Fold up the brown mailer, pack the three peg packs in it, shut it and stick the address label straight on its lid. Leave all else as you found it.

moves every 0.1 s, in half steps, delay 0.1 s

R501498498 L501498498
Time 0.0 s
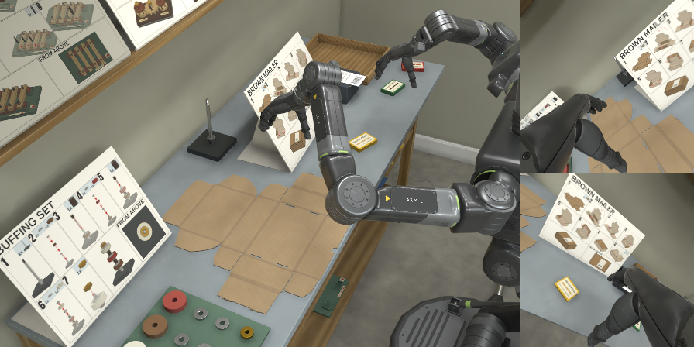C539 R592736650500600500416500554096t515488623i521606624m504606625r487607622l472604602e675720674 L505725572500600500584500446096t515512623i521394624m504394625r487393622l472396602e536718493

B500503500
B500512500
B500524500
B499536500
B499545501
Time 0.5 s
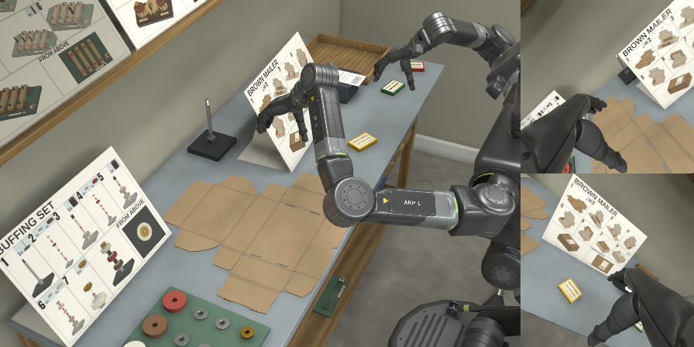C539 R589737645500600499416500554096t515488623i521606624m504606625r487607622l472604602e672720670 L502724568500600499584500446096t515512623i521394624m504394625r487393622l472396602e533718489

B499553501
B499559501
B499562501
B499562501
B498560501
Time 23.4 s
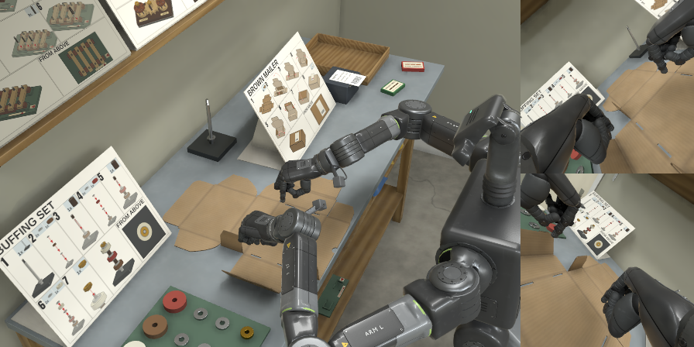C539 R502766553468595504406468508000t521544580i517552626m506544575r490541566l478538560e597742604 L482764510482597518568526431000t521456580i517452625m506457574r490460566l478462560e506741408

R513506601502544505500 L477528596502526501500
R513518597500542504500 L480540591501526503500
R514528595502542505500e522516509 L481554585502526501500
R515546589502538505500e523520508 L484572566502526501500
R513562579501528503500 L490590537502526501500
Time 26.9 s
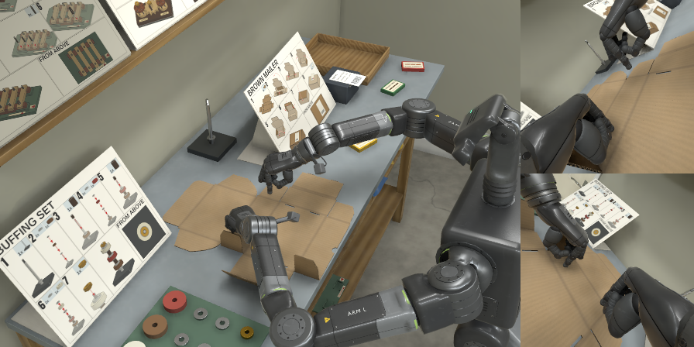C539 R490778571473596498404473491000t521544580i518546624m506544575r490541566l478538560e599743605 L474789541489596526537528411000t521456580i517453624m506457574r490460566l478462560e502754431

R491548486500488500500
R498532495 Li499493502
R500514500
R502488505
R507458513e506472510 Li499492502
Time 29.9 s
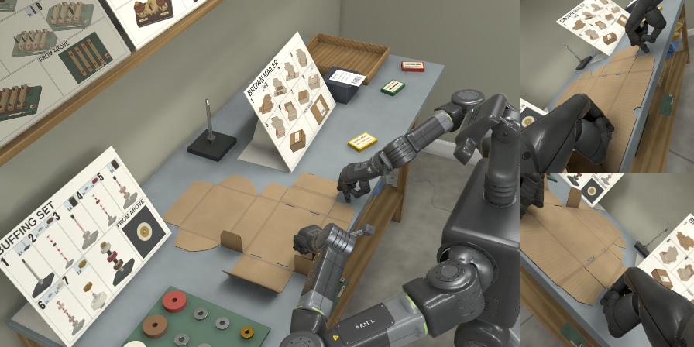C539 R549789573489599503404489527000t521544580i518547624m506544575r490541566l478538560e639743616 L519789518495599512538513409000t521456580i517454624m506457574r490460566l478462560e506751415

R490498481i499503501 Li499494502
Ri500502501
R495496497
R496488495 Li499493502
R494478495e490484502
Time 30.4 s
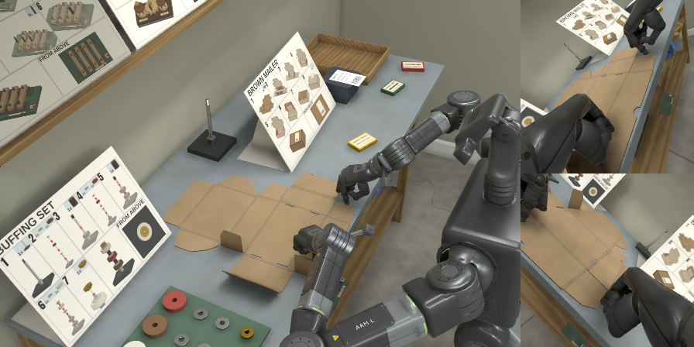C539 R548789570490599503404489527000t521544580i517548624m506544575r490541566l478538560e636744616 L519789518495599512538513409000t521456580i518454624m506457574r490460566l478462560e506751414

R493472492i499502501 Li499492502
R492470489
R491470486
R490472481 Li499493502
R487474477i499504501
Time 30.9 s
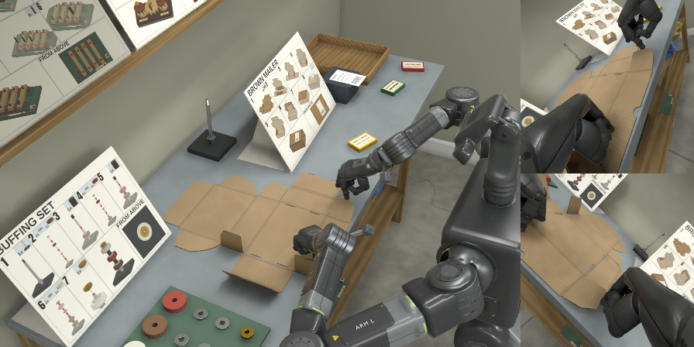C539 R547783569490599503404489527000t521544580i517547624m506544575r490541566l478538560e633741616 L519789518495599512538513409000t521456580i518454624m506457574r490460566l478462560e506752414

R483474468500492500500
R477472458498480499500
R469476443498468499500 Li499492502
R463486429498462499500
R461508423499458497500i498508503e444500486
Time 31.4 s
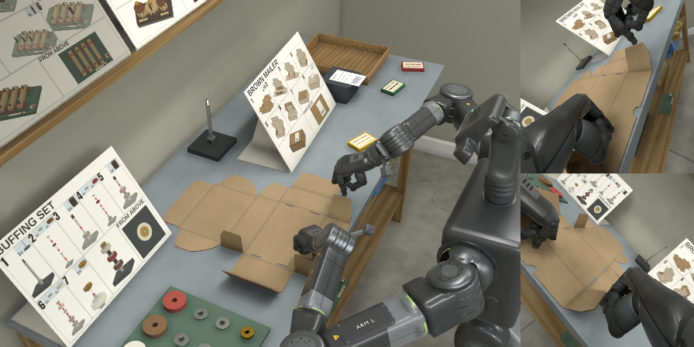C539 R543774563488599503402488516000t521544580i518544623m506544575r490541566l478538560e626737615 L519789518495599512538513409000t521456580i518454624m506457574r490460566l478462560e506752414

R460538425500456496500i498509503e445514485 Li499492502
R467562438500460496500i499507502e456530486 Li499492502
R476580460500470496500i499506502e467542485 Li498492502
R481564476497482501500e482536491 Li498491502
R490546486i500502500 Li498491502
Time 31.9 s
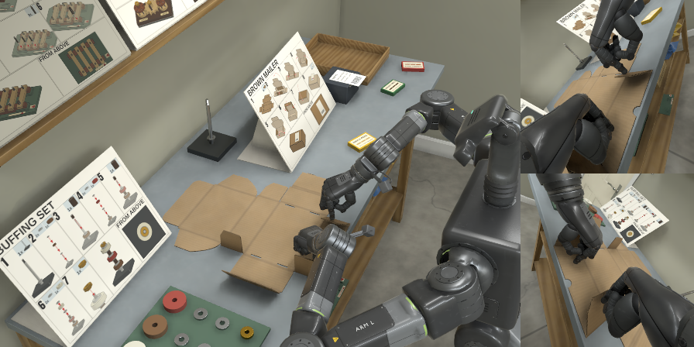C539 R534781545490599499402490482000t521544580i517550625m506544575r490541566l478538560e613741612 L519789517495599512538513409000t521456580i517454624m506457574r490460566l478462560e506752414

R495530493
Ri500501500
R505498503
R509472509i499504501 Li498490502
R514444525501510498500 L494510503
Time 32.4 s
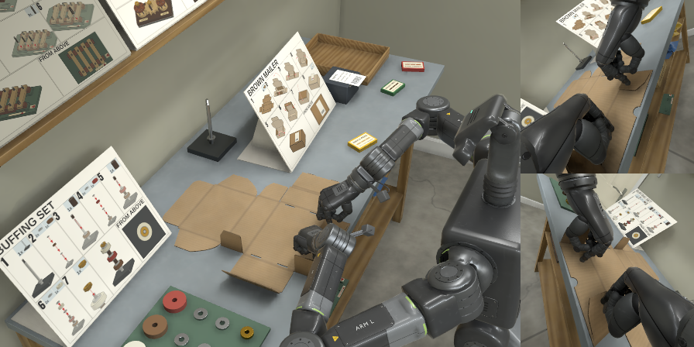C539 R533787543489599497403489479000t521544580i517549625m506544575r490541566l478538560e612744611 L519789517495599512538513409000t521456580i517454624m506457574r490460566l478462560e506752415

R521436542501526498500i499504501 L479480509498500499500
R515434549499534502500i500502501 L455464522504500502500i498488503
R499426540500526504500i500501500e513458505 L435464534507500504500i500497501
R479436545501520507500i500499500e508464502 L425480540507500504500i500502499
R460462560503518508500 L420490542507500504500i501504499
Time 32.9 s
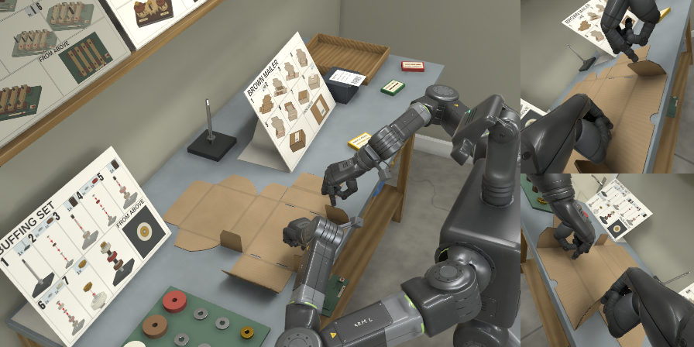C539 R535771553488599500401488498000t521544580i517549625m506544575r490541566l478538560e617735613 L511784522495599513538514409000t521456580i516447626m506457574r490460566l478462560e504749416

R449484575503516508500 L417496542507500504500
R446496582502516510500 L417498542507500504500i500502500
R446502582502516510500 L417500542507500504500e492498532
R448510579502516510500 L420500542507500504500
R450520578502518510500 L423510539509500505500
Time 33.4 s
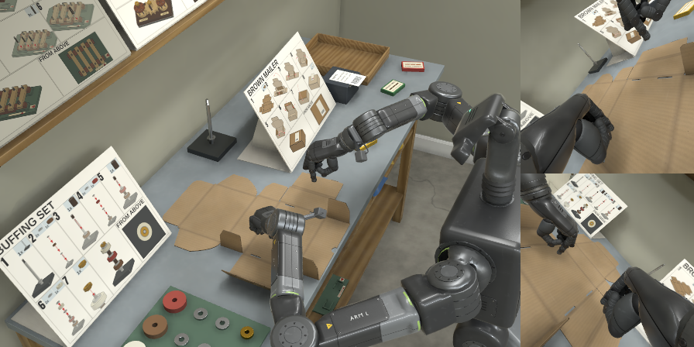C539 R522766572480598503403480512000t521544580i517548625m506544575r490541566l478538560e619735614 L489783533493598519537520409000t521456580i517452624m506457574r490460566l478462560e503749424

R454532575502518510500e495518497 L433528533507500504500
R458548568503516508500 L452540522505498503500
R463562558501512507500 L481542510
R472570542500508504500 L499532502
R480568526 L505528496500500500500i500501500
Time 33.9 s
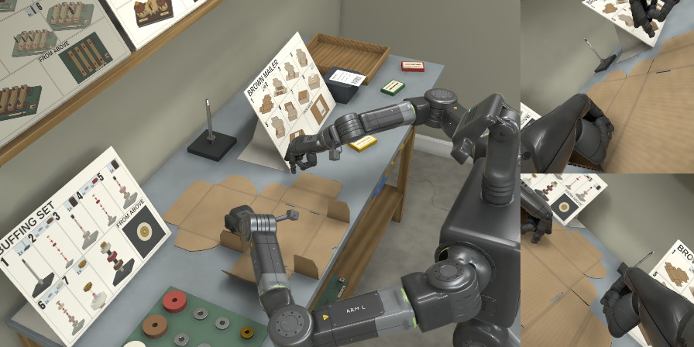C539 R509776591475596507407474526000t521544580i517548625m506544575r490541566l478538560e617741613 L473789541490596524537526411000t521456580i517454624m506457574r490460566l478462560e502752431

R486560513
R490548506 Li500499500
R493528501 Li500497501
R496512498
hold
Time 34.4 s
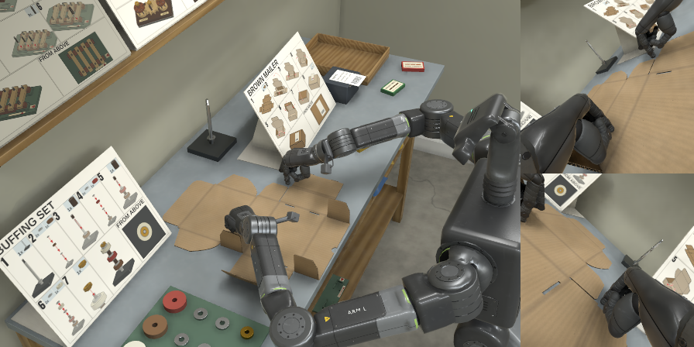C539 R506789595474596508408473527000t521544580i517547624m506544575r490541566l478538560e616748611 L473789541489596526537528412000t521456580i518454624m506457574r490460566l478462560e502753431

R501504498500500500500 Li499497501
hold
Li499497501
R493502496
R480500490499498497500
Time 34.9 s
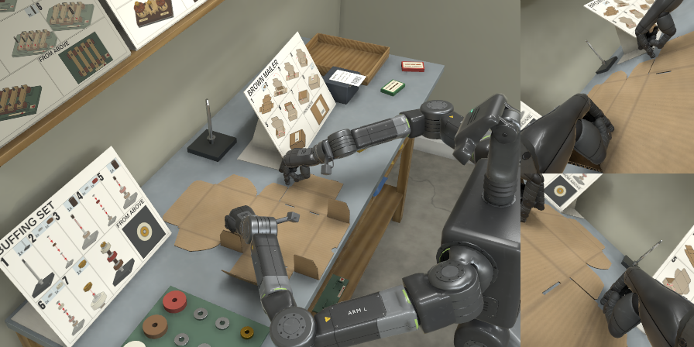C539 R506789595473596508408472527000t521544580i517547624m506544575r490541566l478538560e616748611 L473789541489596526537528412000t521456580i517454624m506457574r490460566l478462560e502753430

R477498488499496497500 Li499496501
Re486490497
R495494497
R497488496498500499500 Li499497501
R497480494 Li499496501
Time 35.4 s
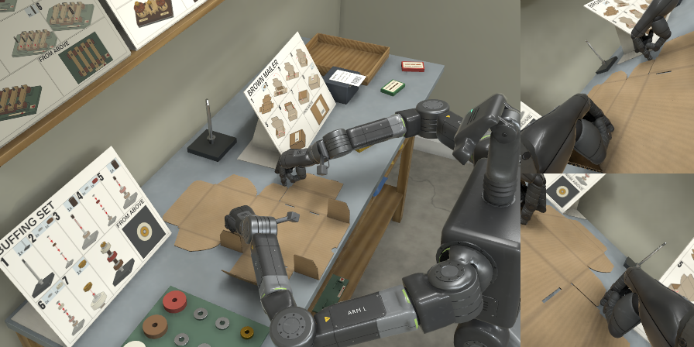C539 R503789594474596508407473526000t521544580i518546624m506544575r490541566l478538560e612747610 L473789541489596526537528412000t521456580i517454624m506457574r490460566l478462560e502753430

R495472493i500503501
R495468488
R492468485i499504501 Li499495502
R491470479 Li499496502
R488472476i499504501
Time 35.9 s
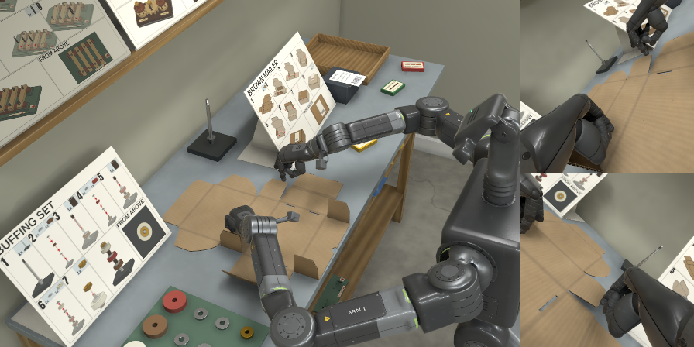C539 R502783593475597507407474526000t521544580i518546624m506544575r490541566l478538560e611744610 L473789541489596526537528411000t521456580i517453623m506457574r490460566l478462560e502753430

R483472468500490500500i499506502 Li500498500
R477470457500478500500i499507502
R471476444498468499500 Li500497500
R464486431498464499500e466486487 Li500499501
R459508422498460499500i499504502e460496481 L504526497i499495502
